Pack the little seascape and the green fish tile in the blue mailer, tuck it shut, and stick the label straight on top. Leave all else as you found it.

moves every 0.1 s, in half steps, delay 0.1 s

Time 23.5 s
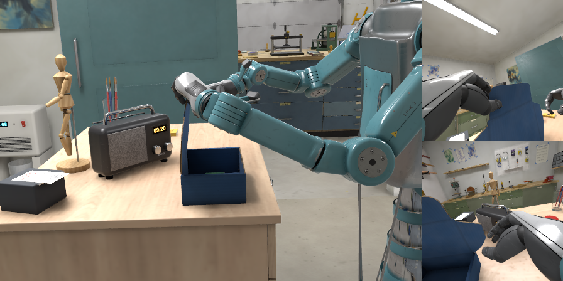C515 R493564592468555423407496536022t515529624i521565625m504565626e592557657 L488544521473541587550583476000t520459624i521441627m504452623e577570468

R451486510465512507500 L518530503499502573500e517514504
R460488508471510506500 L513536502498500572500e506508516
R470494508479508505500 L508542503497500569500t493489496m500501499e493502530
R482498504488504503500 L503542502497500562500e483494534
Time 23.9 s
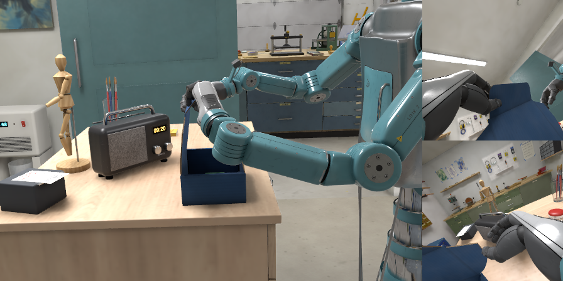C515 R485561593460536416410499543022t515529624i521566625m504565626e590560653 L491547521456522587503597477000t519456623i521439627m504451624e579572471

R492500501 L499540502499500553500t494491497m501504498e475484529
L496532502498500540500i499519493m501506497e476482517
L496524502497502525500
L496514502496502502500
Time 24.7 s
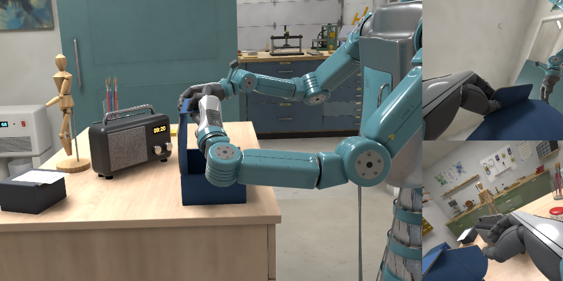C515 R484561594459534415410500543022t515529624i521566625m504565626e590561653 L491550521453517587490597476000t517460624i521445625m505450624e578572472

L494482501500502441500t500499500i501498501m499499501e514498449
L492482501500502434500t500501500i500498500m500498500
L490482503501500430500t499502500i500498500m500497500
L490484503500500434500t499502500i500498500m500497500
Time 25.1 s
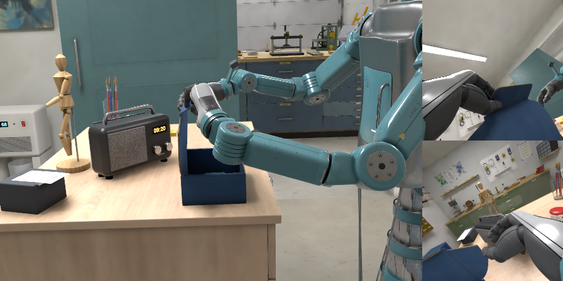C515 R484561594459534415410500543022t515529624i521566625m504565626e590561653 L490547521466535587534591476002t517461625i522442626m504447625e580570461

L490488500500500441500t499506500i500495499m500492500
L493490493501500447500t499510500i500491499m500487500
L496492485500500451500t499513500i500490499m500486500
L501490471500500451500e493452441
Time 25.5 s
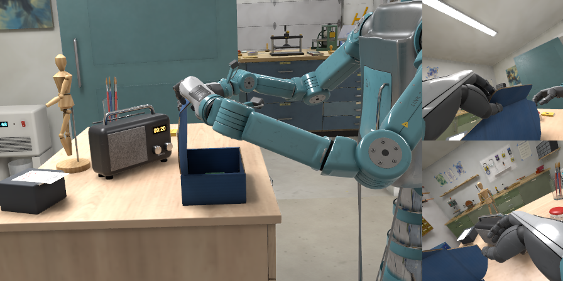C515 R484561594459534415410500543022t515529624i521566625m504565626e590561653 L489545520482546587566571476021t516470625i522433625m504435625e577562450

L506490457500500451500i499497500e497446439
L509488443501500447500
L509486435502498442500
L501496440504490456500
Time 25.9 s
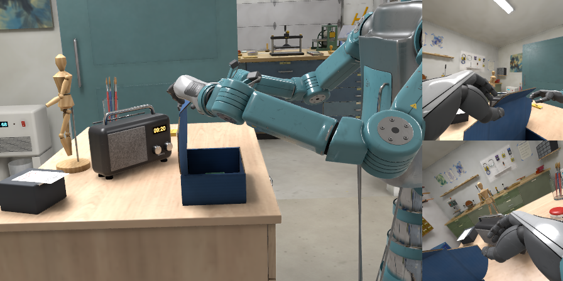C515 R484561594459534415410500543022t515529624i521566625m504565626e590561653 L491543509500549587588542477030t516476625i521430625m504431625e577550438

L491504447509480474500
L486510448510474483500
L484512444512470484500
L484516447512468484500
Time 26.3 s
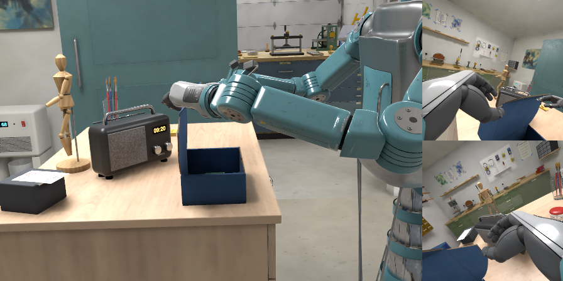C515 R484561594459534415410500543022t515529624i521566625m504565626e590561653 L489544498492543590596528495030t516476625i521430625m504431625e582548432

L485520452512468484500t500496500i500503500m500502500
L487528466510468483500t500496499i500501500m500501500
L491538481510468483500t500491498i500504499m500502499
L495544494512468484500t499500500i500501500m500500501
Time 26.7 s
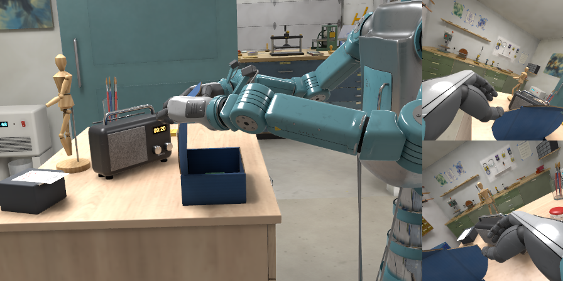C515 R484561594459534415410500543022t515529624i521566625m504565626e590561653 L485550491476538589597515519024t516471624i521432625m504432625e587546427

L496546502512470484500t500496499i500504499m500501500
L498542506510472485500t501492498i500506499m500503499
L498536503509474487500t500502501i500501501m500502500
L497528500507480490500t500501500i500499500m500501500
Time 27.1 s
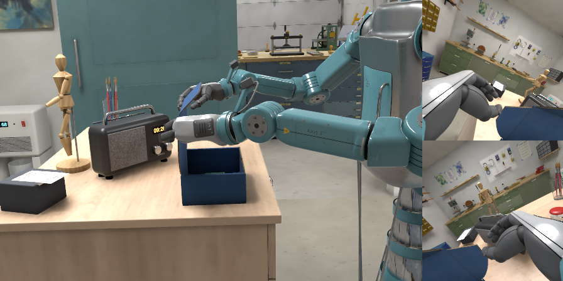C515 R483561594459534415410500543022t515529624i521566625m504565626e590561653 L484558491463535586592503539015t516466623i521437625m504434624e590552428

L497518500503488495500t499506502i500497501
L498510499501494498500
L498504499
Lt500501500
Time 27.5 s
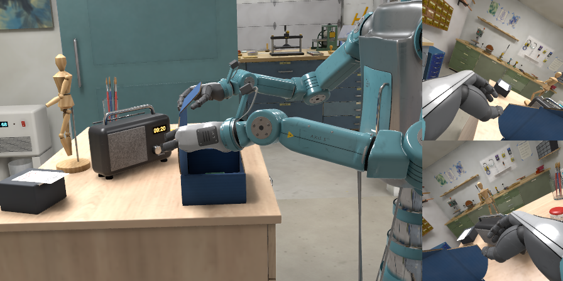C515 R484561594459534415410500543022t515529624i521566625m504565626e590561653 L484561491459534584590501544023t515472625i521434626m504434625e591556431

hold
hold
R499504484 L498502516
R499506467t500503500i500497500m500496500 L498504533t500497500i500503500m500502501
R497506453t500505500i500495500m500494500 L498506548t500495500i500506500m500504501
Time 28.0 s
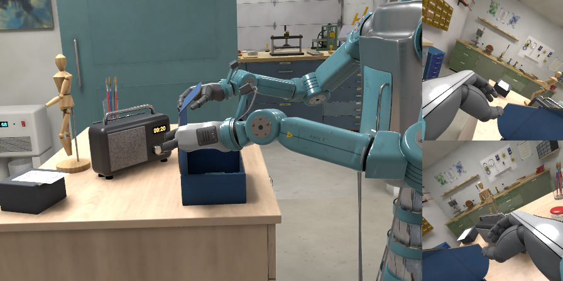C515 R483562590459534415410500543021t515529624i521565625m504564626e590562650 L484561494459534584590500544022t515471624i521435626m504434625e590558433

R497502449500502500500i500495500m500494500e486522465 L496504554t500495500m500505500
R499500453t500504500i500495500m500494499e488518469 L497502549t500495500i500506500m500506500
R501500464t500503500i500495500m500494499e491514474 L499500536t500496500i500506500m500506500
R501500481t499503500i500495500m500494500e496508485 L500500520t500496500i500506500m500505500
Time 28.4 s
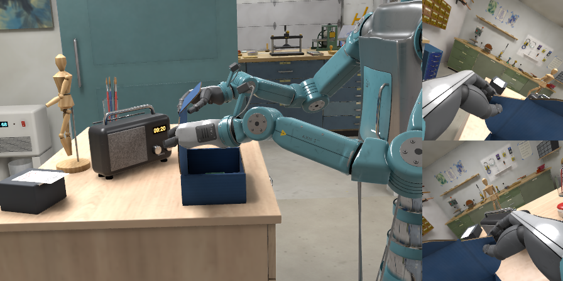C515 R483562581459534416410500544008t516534624i521559626m504557625e587566644 L483562504459534584590501544009t515465624i521442626m504441626e588563440

R500500493t499504500i500494500m500495500e499504494 L501500508t500496500i500507500m500506500
R502500497500502500500t500504500i500494500m500501500 L503500502500498500500t500495500m500506500
R504500498500506500500t500500499i500498499m500498499 L504500501500494500500t500499500i500503499m500501499
R510502497500512500500t501507498i500496498m500495498 L508500503500488500500t501491497i500507497m500501498
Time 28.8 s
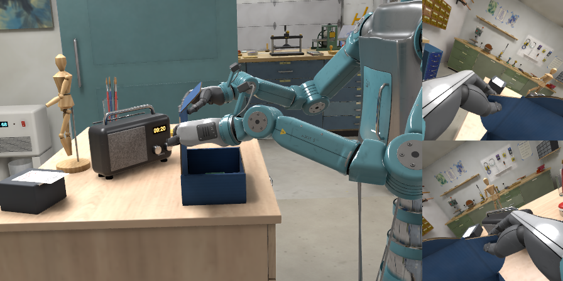C515 R483562580457534416411500546003t515537624i521553626m504556626e587568642 L484562505457534584589500545002t515464625i521447626m504446626e588564442

R512502497500518500500t502514495i499492496m501492497 L512500504500480500500t502483493i499511495m500504497
R516502494500526500500t502519493i499489495m501491496 L517500504500474500500t503479491i499513494m500507496
R520502492500532500500 L520500507500468500500
R524502490500538500500m500490495 L522502511500460500500m501508496
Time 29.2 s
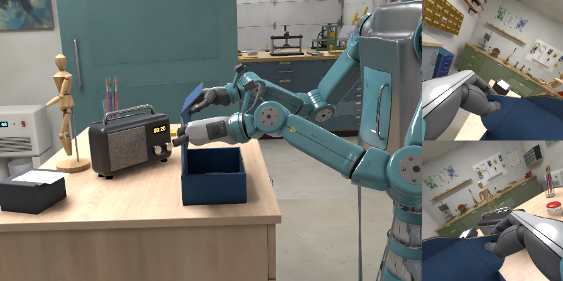C515 R486562580443534425420500560000t515539623i521551624m504555626e592576632 L486562505444534575580500560000t515461624i522449625m503445625e593573451

R527502487500544500500e529546400 L526502516500454500500
R528502481500550500500e522534400 L529502521500450500500e524546611
R530504475498554499500m501489495e511520412 L529502525500446500500e512528600
R529504469498550499500e500508424 L527502531500450500500e499514580
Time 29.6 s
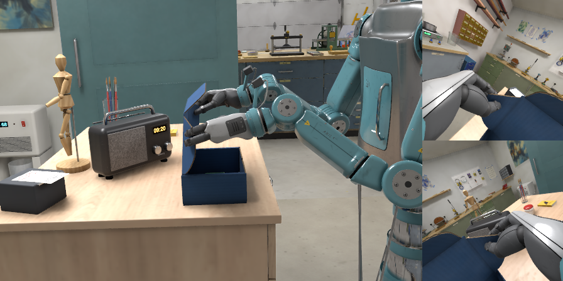C515 R491562578421534449445500584000t515539623i521551624m503554626e597583613 L491562507421534551554500584000t515460623i522449625m504445625e597583471

R526502467500542500500e493502438 L524502535500458500500e489504563
R523502465500532500500e485496455 L520504537500470500500e485498546
R520504465500522500500e483494473 L519504538500478500500e483494527
R518506468500512500500e483494493 L519506536e484494508
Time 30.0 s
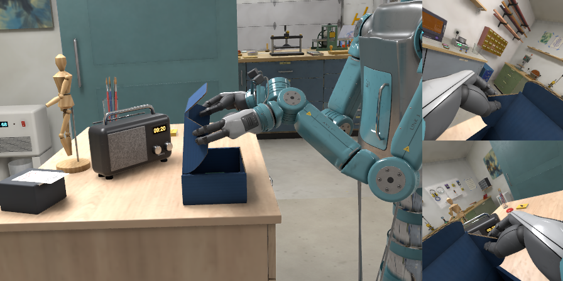C515 R495563573411534470468500595000t516539624i521551624m504552625e595583604 L495563512411534530532500595000t516460624i522448625m504447624e595583481

R518510471t501518493m501493496e487494508 L518510530i497514494m500506498e487494491
R522516476e492496521 L521516525e492496480
R528522481e497498528 L528522520498502499500e499498474
R532532486e507502532 L534532514e513504478
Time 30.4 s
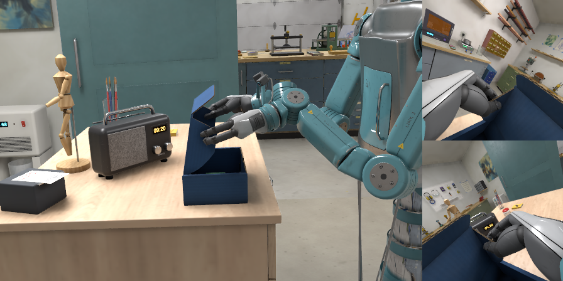C515 R500565569410533473471500596000t517539624i521553625m504552625e593582607 L500565516410533528529500596000t516461624i520447626m504447625e594582478

R535540488e517506527 L536540511e527510483
R534546490 L535548510
R530550489 L530552509
R523552492 L524552507
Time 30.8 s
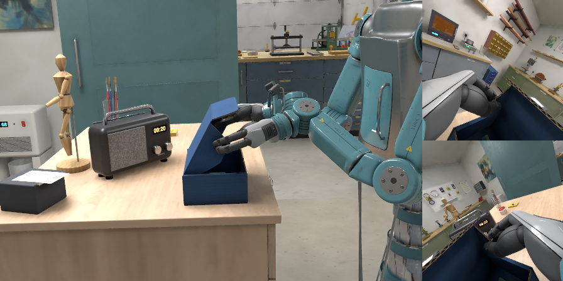C515 R507572569409532473471500596000t516539624i522553625m504552625e598584611 L507572516409532527529500596000t515461624i520447626m504448625e600584475

R516550494 L517550504
R508540499 L510542503
R503532500501498496500 L504534501501502496500
R499524502 L500526500
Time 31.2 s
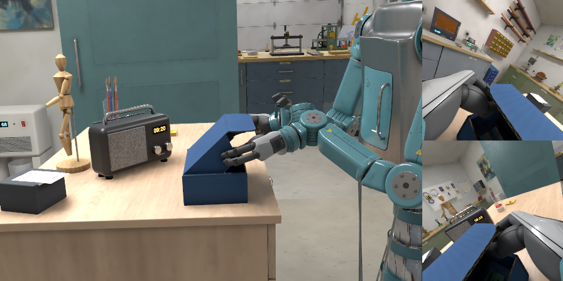C515 R510579570409532473471500596000t516538624i521552624m504551624e603585613 L510579515409532527529500596000t515461624i520448625m504448625e605585474

R497516500 L498518499498500496500
hold
R495508497 L498510503t502480492m500503498
hold
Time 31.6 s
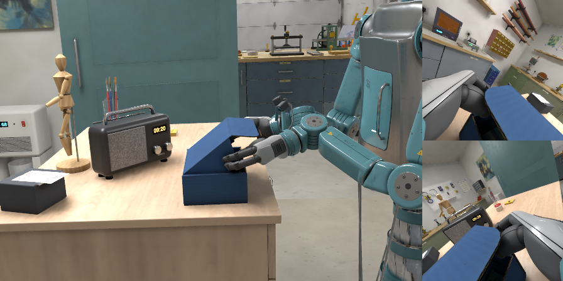C515 R511580570409533473471500596000t515538624i521551624m504551625e604586613 L511580515409532526528500596000t515462624i520449625m504448625e605586474

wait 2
Rt501515494i499494498m500496498 Lt501489496i500507497m500501499
Rt500511496i499496499m500497499 Lt501500500i500501500m500500501
Rt500509497i499498500m500498499 Lt500501500i500499500m500499500
Rt500507498i500498500 Lt500501500i500498500m500498500
Rt500506498i500499500 L496506502t500501500i500498500m500497500
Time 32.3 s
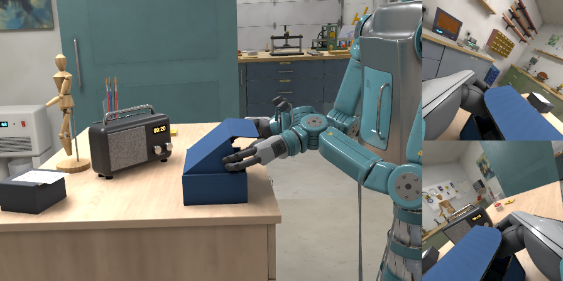C515 R511581570410533473471500596000t515538624i521553625m504552625e603586613 L511580515409533526528500596002t515464624i520447626m504447625e605586474

Rt500505498m500498499 Lt500502500i500497500m500497500
Lt500506500i500491500m500493500
Rt500504498 Lt500504500i501490499
Rt500504499i500499500 Lt500502500i501494500
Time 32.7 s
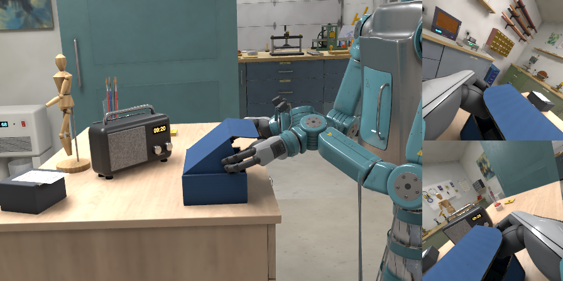C515 R510581570410533473471500596000t515537624i521553625m504552625e603586613 L510581515410534527529500596011t515467624i520441625m504442625e605586474

R498504496501500498500m500499499 Li501499500
Rt500504499 L507500500t500505500i501496500m500494500e500498493
L524500500t500506500i500495500m500493500e511502491
R497504498501498498500t500503499i500499499 L543500499t500506500i500495500e527504487
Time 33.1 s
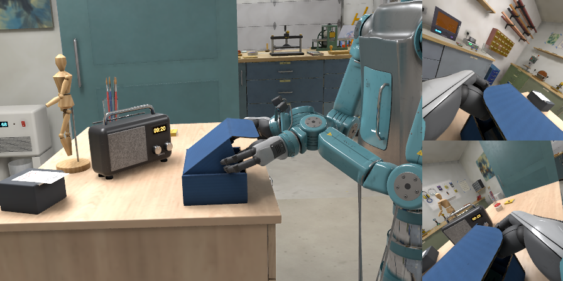C515 R510581570410533473472500596001t515537624i521553626m504553625e603586613 L511581515410534527529500596019t515470624i521436625m504436625e606586472

L558502497e540506485
L549500486498506496500
L523496465493516493500
L500492446488524489500
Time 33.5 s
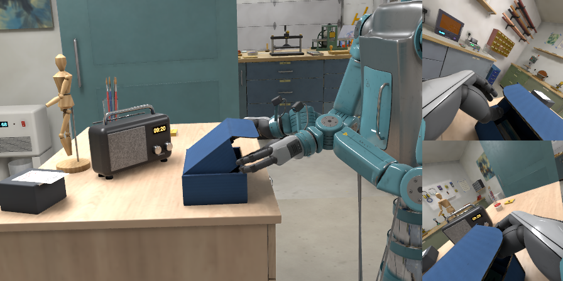C515 R510581570410534473471500596001t515537624i521554625m504553625e603585613 L522581514411536529532501595028t515475624i521432625m504432625e613585465

L491488437484530488500
L491480444482532487500t500506500i500494500m500494500e488452396
L490470463482532487500t500511500i500489500m500488500e476448409
L488462482483532486500t500514500i500486500m500486500e467450430
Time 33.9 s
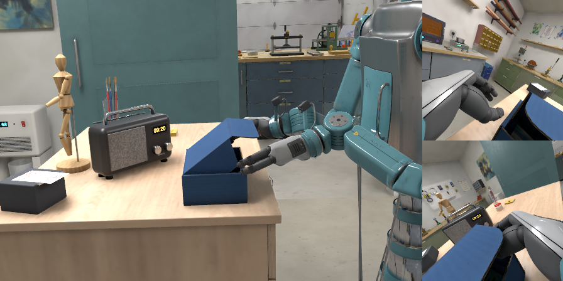C515 R510581570410534473471500596001t515538624i521554625m504553625e603585613 L521578502423547542551508585033t515477624i521429625m504429625e611577445

L490454497482534484500e458452445
L489450505482534484500e453452456
L488450506483534486500e451450462
L488450506483532486500e450446467
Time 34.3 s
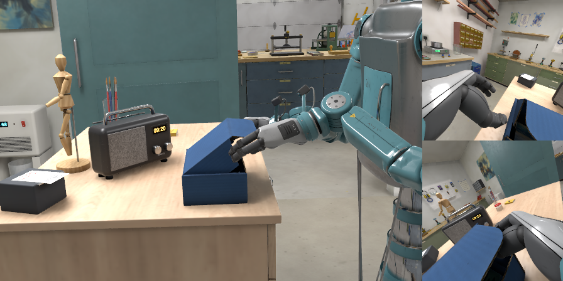C515 R510581570410534473471500596001t515538624i521554625m504553625e603586613 L519569502440561552571512569057t515489624i521417625m504417625e601567435

L490452507483532486500e449444471
L489452509483534486500
L488454513482534484500
L489460529482534484500
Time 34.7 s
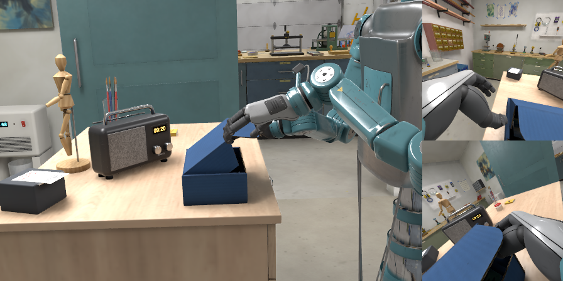C515 R510581570410534473471500596001t515538624i521554625m504553625e603586613 L517559504459573555586511549058t515489624i521417625m504417625e591555431

L492472549483532486500
L493484571483532486500
L494494591483534486500
R498504499 L493502606483534486500
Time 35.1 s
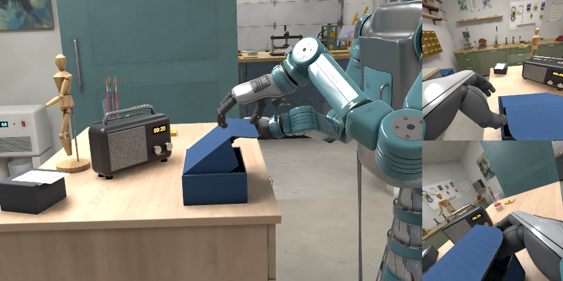C515 R510581570410534473471500596001t515538624i521554625m504553625e603586613 L517554516480583552596507526058t515489624i521417625m504417625e576551440

L494504611483532486500
Rt500501500i500499500m500499500 L495512600484528488500e440480580
Rt499500500i500499500m500499500 L497524576489522492500
Rt500499500i500501500m500501500 L497538545493514495500
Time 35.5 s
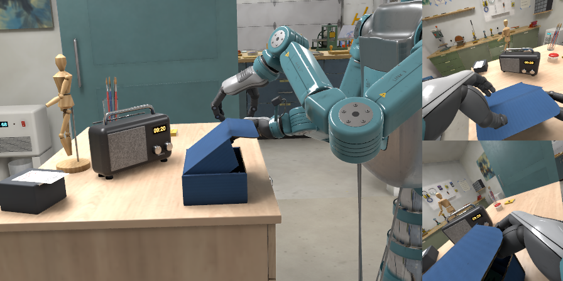C515 R510581570410534473471500596001t515537624i521554625m504553625e603585613 L516556537499590544600499504058t515489624i521417625m504417625e564548456

Rt500498500i500502500m500502500 L499546519
Rt500498500i500503500m500503500 L500538503
Rt500497500i500503500m500503500 L501518498
Rt500492500i500511500m500511500
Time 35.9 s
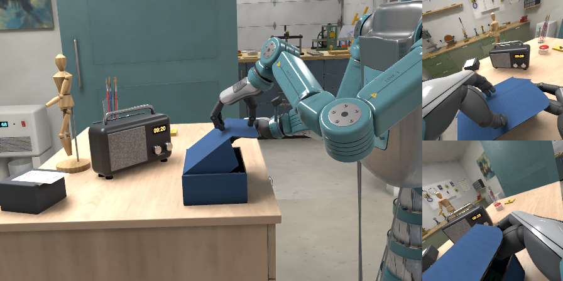C515 R510581570410534473471500596006t515535624i522556625m504555625e603585613 L517564541502591542600498500058t515489624i521417625m504417625e565551458

Rt500490500i500515500m500514499 Lm500500501
Rt500493500i500511500m500512500
Rt500496500i500504500m500505500
Ri500499500m500501501 L500502500
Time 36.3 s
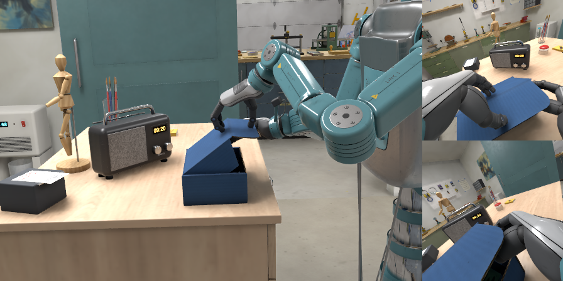C515 R510581570410534473471500596028t515526624i522570625m504569625e603585613 L517564541502591542600498500058t515490624i521417625m504416625e565551457

R513500499
R528500498e513504509
R546500501
R558500505 Lm500501500
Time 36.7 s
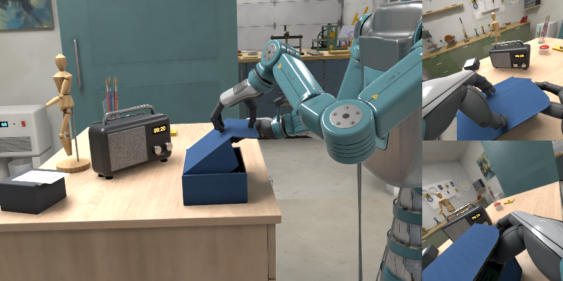C515 R514581570410534473471500596028t515525624i522568625m504569625e606586614 L517564541502591542600498500058t515490624i521417625m504416626e565551457

R545498523504494498500 Lt501500500
R519496543508482496500
R496492561512474494500e503472603
R486488568514470490500t500501500m500499500e494456619
